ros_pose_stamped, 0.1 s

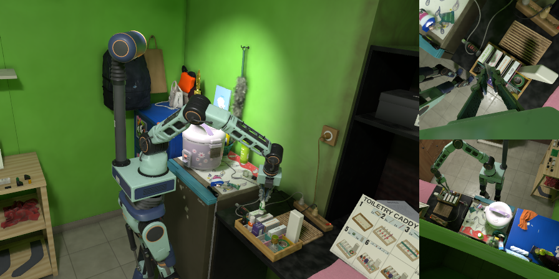R 396 -394 157, 25 27 -93, 73 -68 0, 11. Base. Camera -550 -1229 920, 55 75 -38, 82 -56 8
pose: {position: {x: 0.3964, y: -0.3944, z: 0.1574}, orientation: {x: -0.900, y: -0.393, z: -0.171, w: 0.077}}
gripper: {position: 0.0108}
base: {forward: 0.0000, left: 0.0000, turn_left: 0.000}

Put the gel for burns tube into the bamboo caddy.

pose: {position: {x: 0.3726, y: -0.4430, z: 0.1544}, orientation: {x: -0.907, y: -0.377, z: -0.172, w: 0.074}}
gripper: {position: 0.0002}
base: {forward: 0.0000, left: -0.0001, turn_left: 0.000}
